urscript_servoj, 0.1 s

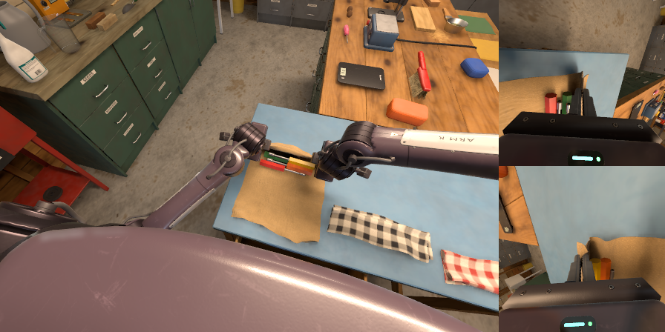R joints 93 31 -120 106 -51 -39 70, 539 -118 945, 58 -2 -82, -82 3 -58, 3. L joints 8 14 -31 107 8 -75 -65, 551 101 946, 58 -2 -81, 81 -3 58, 3. Torso joints 823. Base. Camera 121 18 1518, 50 14 -86, 27 -96 0
servoj([1.6226, 0.5455, -2.0981, 1.8503, -0.8826, -0.6846, 1.2271]) # right
rq_move(247) # right
servoj([0.1410, 0.2522, -0.5358, 1.8628, 0.1327, -1.3098, -1.1418]) # left
rq_move(249) # left
set_torso([0.823])
set_base([0.000, 0.000, 0.0000])

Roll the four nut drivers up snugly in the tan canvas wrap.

servoj([1.6230, 0.5503, -2.0993, 1.8512, -0.8758, -0.6858, 1.2214]) # right
rq_move(243) # right
servoj([0.1409, 0.2507, -0.5362, 1.8610, 0.1332, -1.3087, -1.1414]) # left
rq_move(255) # left
